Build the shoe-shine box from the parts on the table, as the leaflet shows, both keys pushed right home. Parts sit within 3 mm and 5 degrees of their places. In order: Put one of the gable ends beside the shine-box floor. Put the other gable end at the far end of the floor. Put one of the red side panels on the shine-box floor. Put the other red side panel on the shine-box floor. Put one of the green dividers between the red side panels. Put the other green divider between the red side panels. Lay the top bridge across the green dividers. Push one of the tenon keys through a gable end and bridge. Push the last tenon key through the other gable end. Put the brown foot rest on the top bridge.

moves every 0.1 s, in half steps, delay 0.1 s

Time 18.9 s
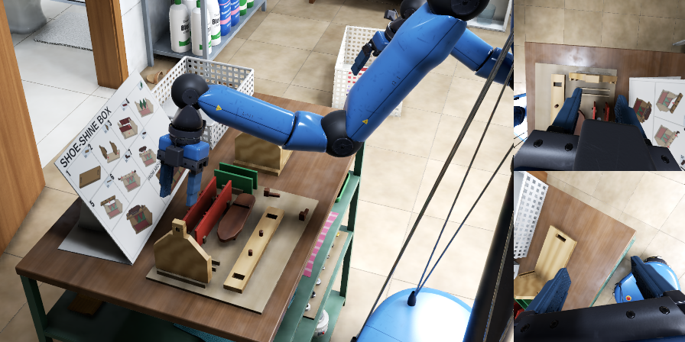C538 R577742669463591520590530533094e665715621 L458737525487595471410501544054e543705542

L502500465496488503500
L500498490
hold
hold
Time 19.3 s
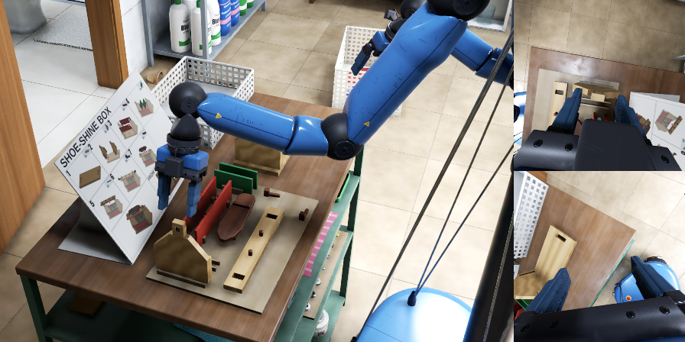C538 R577742669463591520590529533094e665715621 L458738519487594468407500537054e542705540

hold
L500518500
L500534498502500500500
L500540500
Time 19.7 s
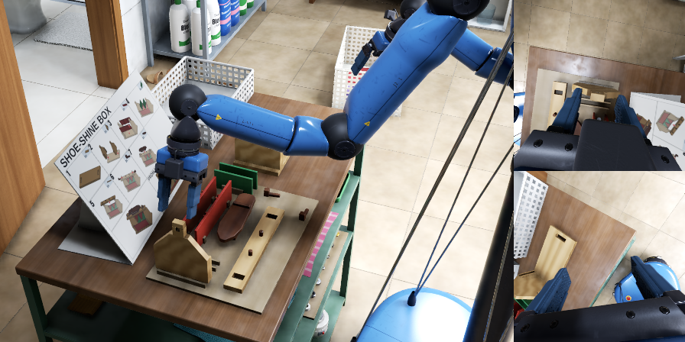C538 R577742669463591520590529533094e665715621 L458740519488594468407500537054e543705540

L500538500
L502536500
L502532500
L500518500
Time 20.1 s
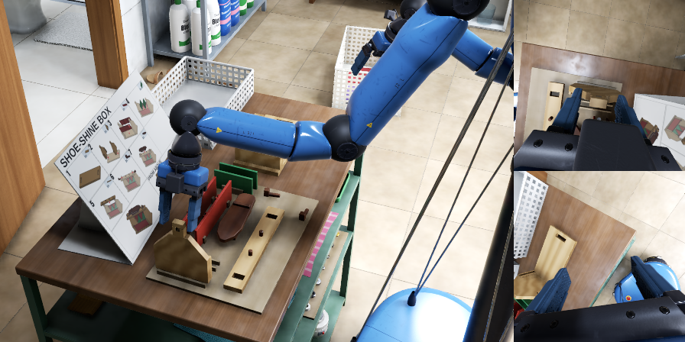C538 R577742669463591520590529533094e665715621 L458749519488594469407500537054e544706539

L500506500
hold
L500498500500500500460
L500498500500500500460
L500498500500500500460
hold
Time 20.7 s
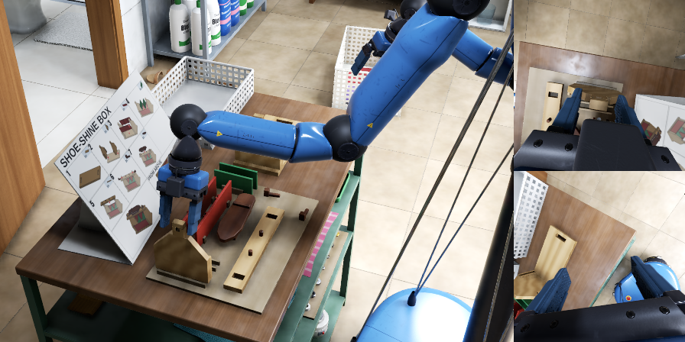C538 R577742669463591520590529533094e665715621 L458750519488594469407500537054e545706539

L500500500500500500460
L500500500500500500467
hold
hold
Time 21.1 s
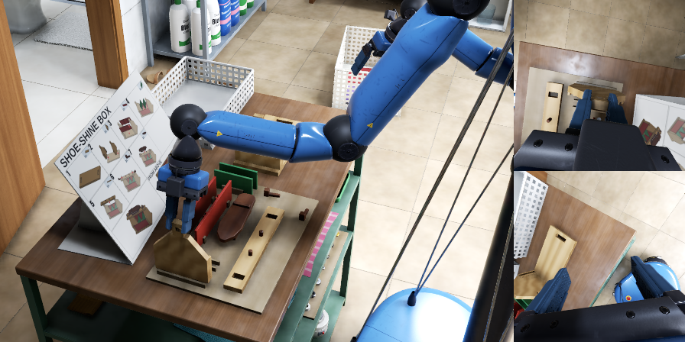C538 R577742669463591520590530533094e665715621 L458750519488594469407500537025e545706539

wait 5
L500502500
hold
hold
L500480500
L501458504500502500500
L502444520502510500500
L507442539504520497500
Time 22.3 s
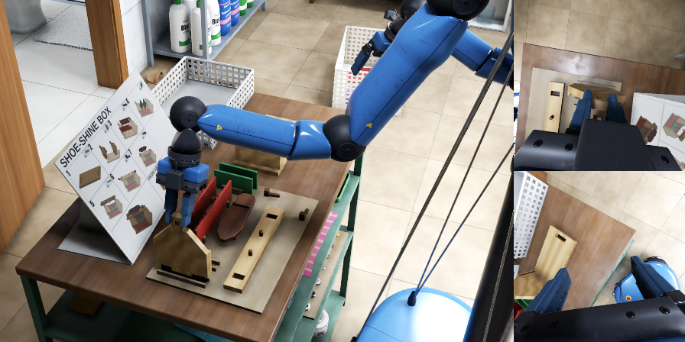C538 R577742669463591520590529533094e665715621 L458745520487594469408500538026e544706540

L510446555506528497500
L512456565508534499500
L511464569508536499500
L511468569506536501500
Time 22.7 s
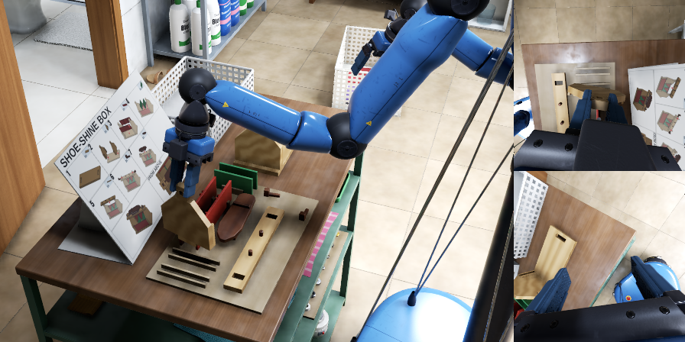C538 R577742669463591520590529533094e665715621 L460734532482596477419499558025e545706542

L511470569506538501500
L511470569506538501500
L511470569505536503500
L513470569505536503500
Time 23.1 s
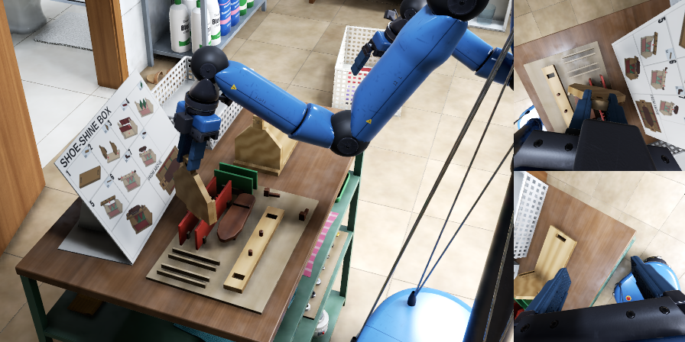C538 R577742669463591520590529533094e665715621 L462727548476596487438495579025e547707546

L513468567505536503500
L511468569503536506500
L511468569503536507500
L511468569503536507500
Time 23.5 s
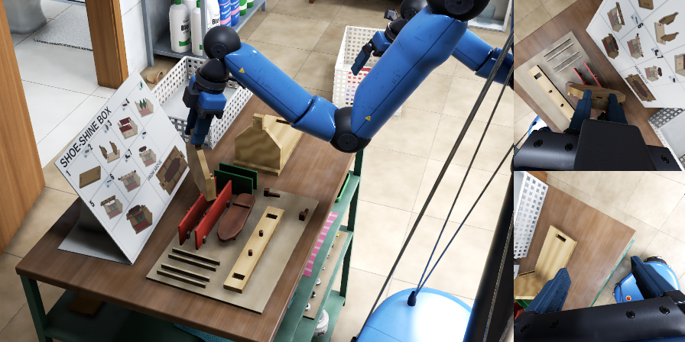C538 R577742669463591520590529533094e665715621 L465721563470595497463491592025e548707549

L511468567501536508500
L511468567501536508500
L513468569502536510500
L513470569500536512500
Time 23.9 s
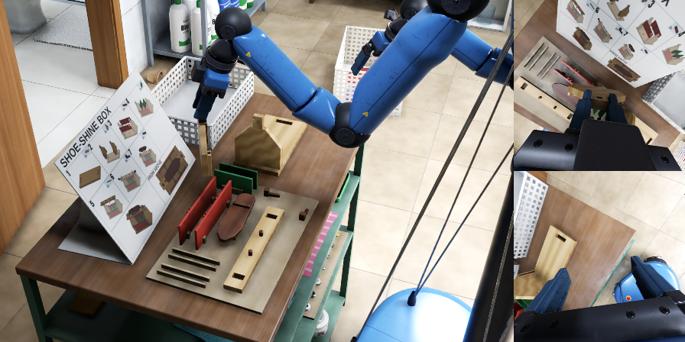C538 R577742669463591520590529533094e665715621 L467714578465593507490489599025e548707553

L513472569500536510500
L515474568500536510500
L519480568498536511500
L521486569496536509500
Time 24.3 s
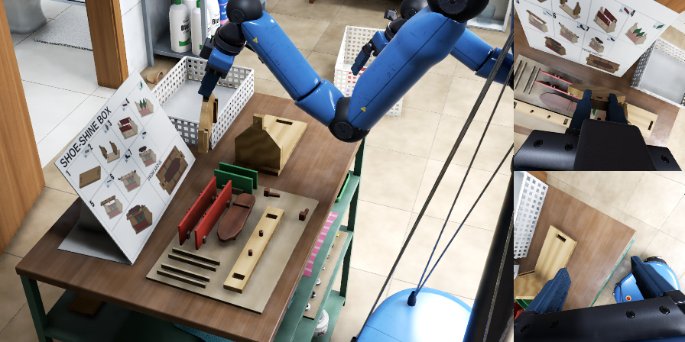C538 R577742669463591520590529533094e665715621 L470708593461590517518490598025e549706558

L525492569495536507500
L527498566493536505500
L528504564493536503500
L532510563492536501500
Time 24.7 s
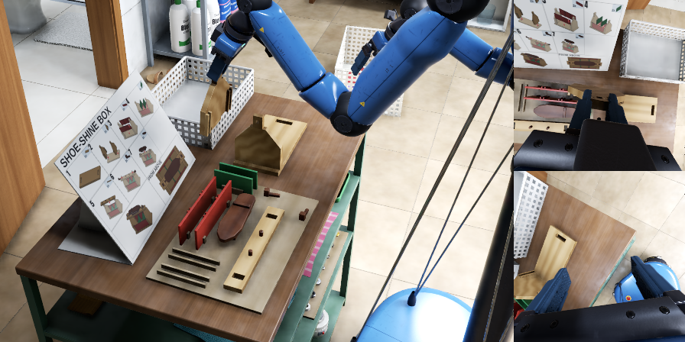C538 R577742669463591520590529533094e665715621 L476707608462590523545496589025e551706563

L536518562492536500500
L538522562492536500500
L538526560491536498500
L539530558491536498500
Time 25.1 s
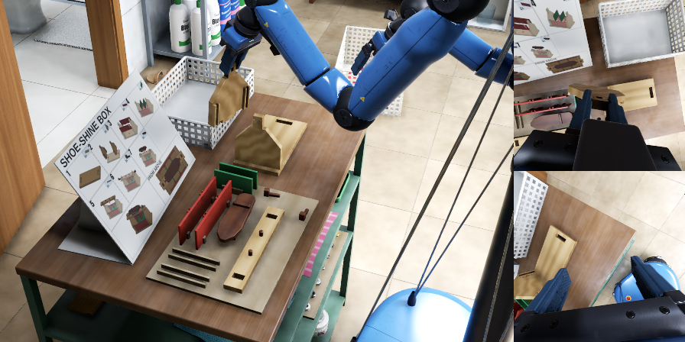C538 R577742669463591520590529533094e665715621 L483712622469591526568502574025e553705567

L541532557491536498500
L541532557493536495500
L541530557495536495500
L539530556495536497500
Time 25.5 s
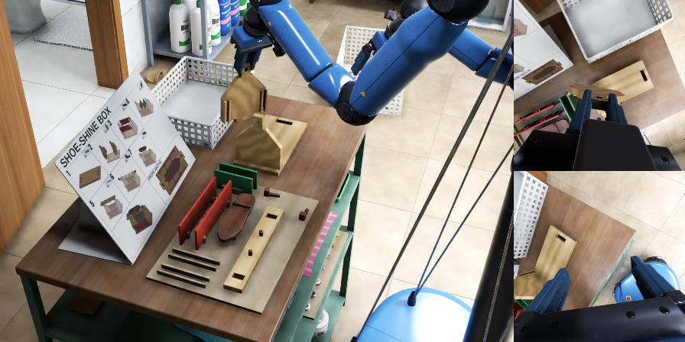C538 R577742669463591520590529533094e665715621 L492719635479594528585503552025e555705571

L539530558496538499500
L541530557498538498500
L541530557497536496500
L539530558497536496500
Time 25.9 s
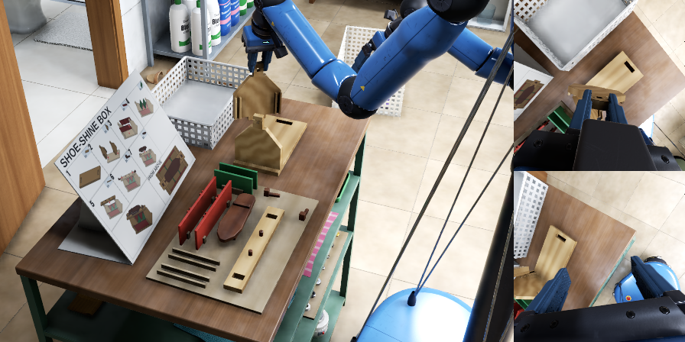C538 R577742669463591520590529533094e665715621 L501726648489595530597503526025e556704576

L541528557500538498500
L541530555502538498500
L539530556504536497500
L539530558504536497500
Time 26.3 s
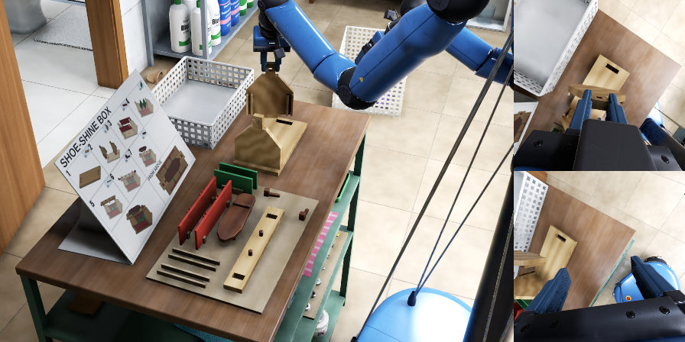C538 R577742669463591520590529533094e665715621 L510733661500595531600501497025e556701581

L541532557504536497500
L539536556504536499500
L531542543504528499500
L522544528504518499500
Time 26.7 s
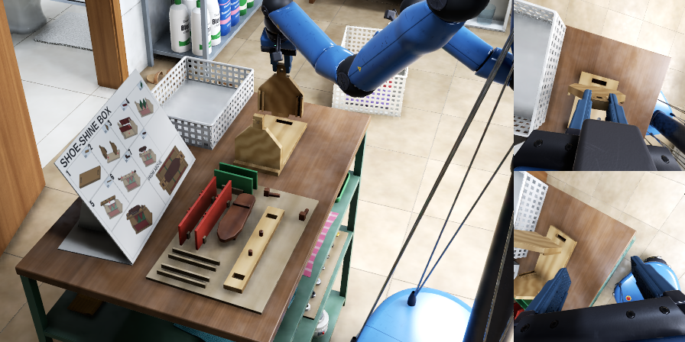C538 R577742669463591520590529533094e665715621 L518741673510594532596500471025e556697588

L510528512502510500500
hold
hold
L500498498
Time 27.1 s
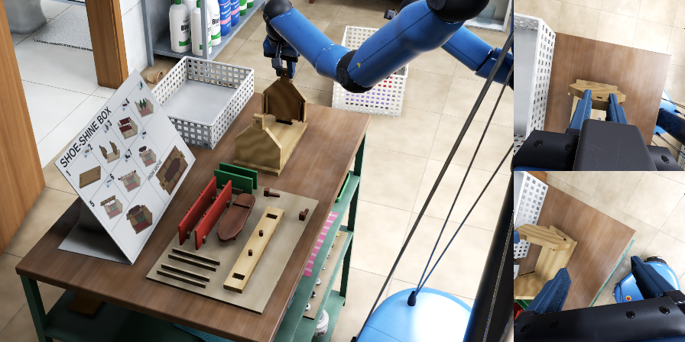C538 R577742669463591520590529533094e665715621 L520747676512594532593500465025e556695590

hold
hold
L500504500
L502510498
L502512498
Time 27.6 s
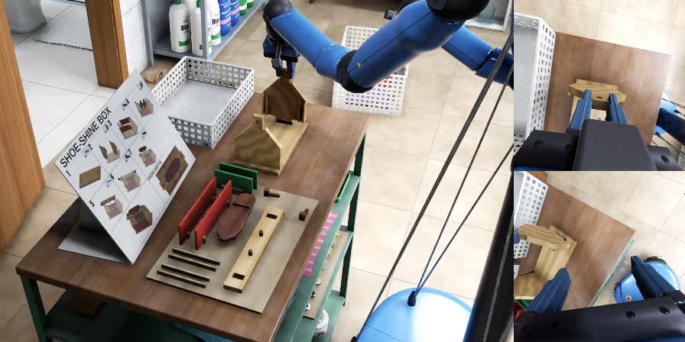C538 R577742669463591520590529533094e665715621 L520747676512594532594500465025e556695590

L502512498
L500508500
hold
L500498500
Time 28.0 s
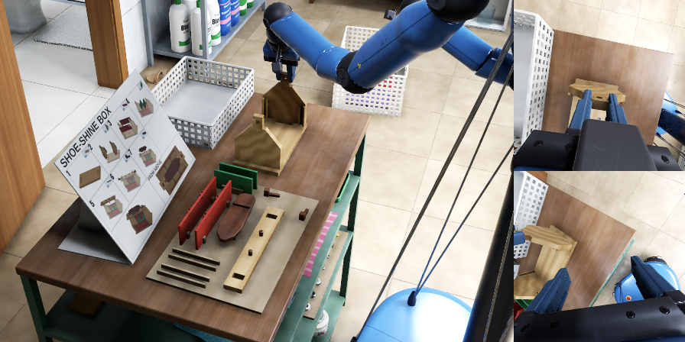C538 R577742669463591520590529533094e665715621 L520750676512594532594500465026e556696590

hold
hold
L500508500
L500514500
L500510500
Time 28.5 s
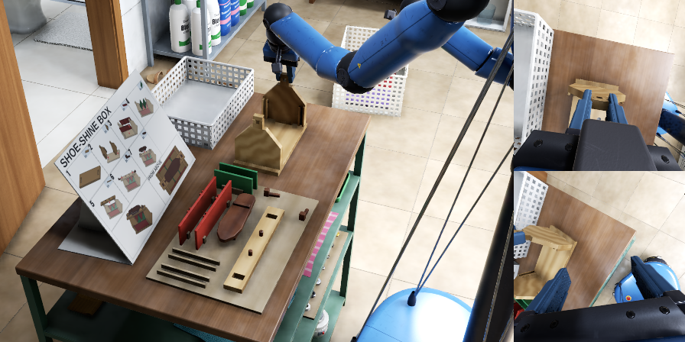C538 R577742669463591520590529533094e665715621 L520751676512594532594500465025e556696590

hold
hold
L502502500500500500516
hold
hold
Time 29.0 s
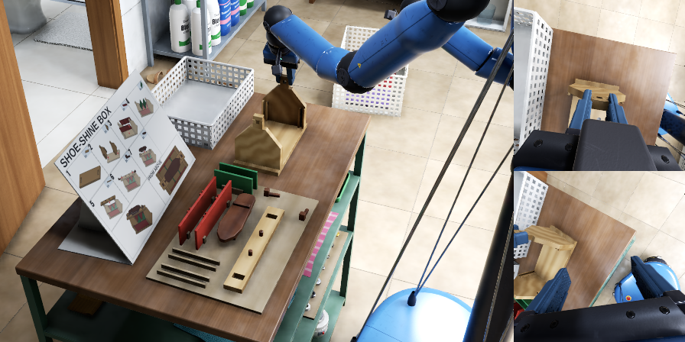C538 R577742669463591520590529533094e665715621 L520752676512594532594500465025e556696590

hold
L500500500
hold
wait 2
L500470500
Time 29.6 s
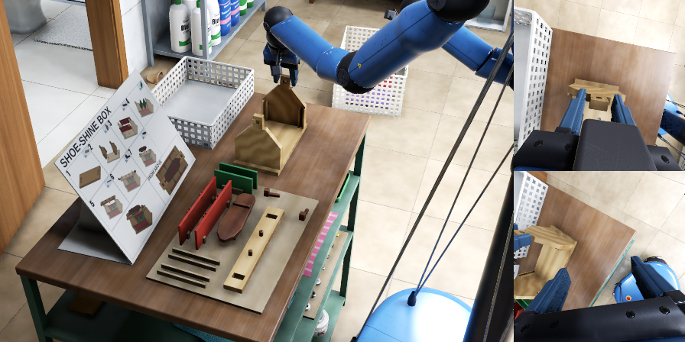C538 R577742669463591520590529533094e665715621 L520752676512594532594500465042e557696590

L497444494498500500492
L485440472494500503500
L472450446493500505500
L459470424489500506500
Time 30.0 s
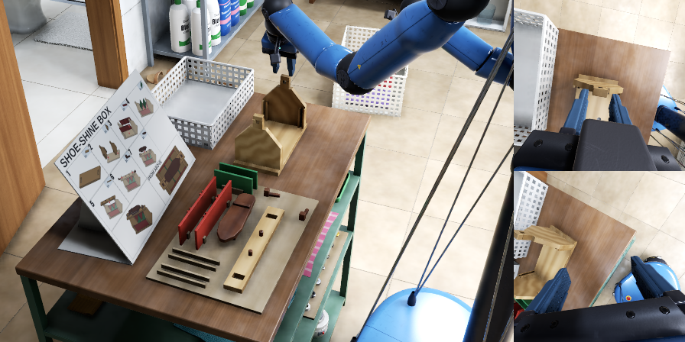C538 R577742669463591520590530533094e665715621 L518742672510595530594501465033e556696589

L450490408485500507500
L447500400483500507500
L447502400483500509500
L447504400483500509500
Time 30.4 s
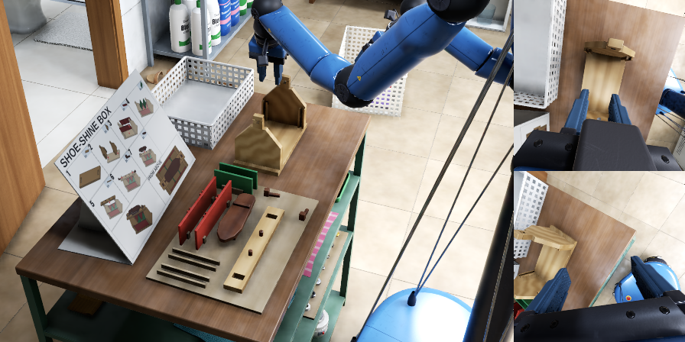C538 R577742669463591520590529533094e665715621 L507739652505598520594502465034e555700582

L449506400483500509500
L447508400483500507500
L447514400481500508500
L447520402481500508500
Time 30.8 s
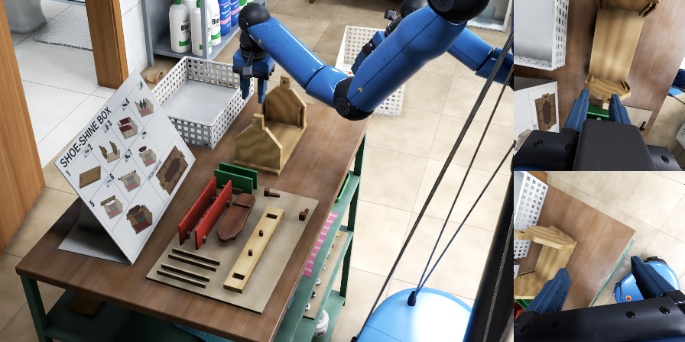C538 R577742669463591520590530533094e665715621 L496740630499600508593504465034e553703574

L449524404483500507500
L449530404483500505500
L452534405481500506500
L452538407481500506500
